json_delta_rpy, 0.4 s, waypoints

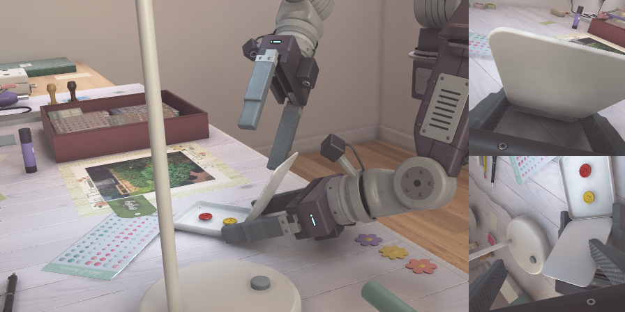R 604 42 135, 55 44 -71, -55 -44 -71, 110. L 627 23 15, 59 -73 -34, -78 -63 0, 88. Camera 928 702 358, -37 -88 -31, -91 41 -5

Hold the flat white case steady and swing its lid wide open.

{"right": {"position": {"x": -11.8, "y": 15.5, "z": -8.7}, "rotation": {"roll": 0.1, "pitch": 0.1, "yaw": 0.1}}, "left": {"position": {"x": -0.9, "y": 0.8, "z": -1.9}, "rotation": {"roll": 0.3, "pitch": 0.3, "yaw": -0.1}, "grip": 0.78}}
